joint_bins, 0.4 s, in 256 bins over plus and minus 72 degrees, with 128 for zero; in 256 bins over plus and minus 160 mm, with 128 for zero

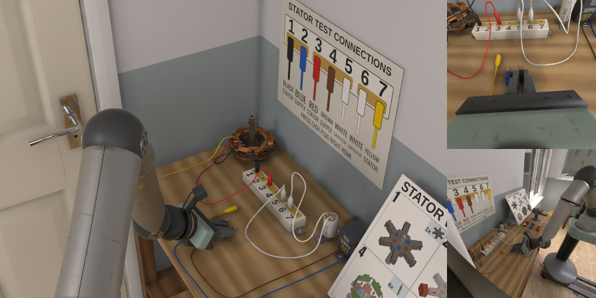R joints 35 51 1 108 65 -44 156, 458 -453 835, 9 -81 -58, -99 -11 0, 10. Torso joints 528. Camera -467 28 1859, 71 -37 -60, -47 -88 -2

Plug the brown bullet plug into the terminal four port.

126 119 125 130 138 132 106 1 128
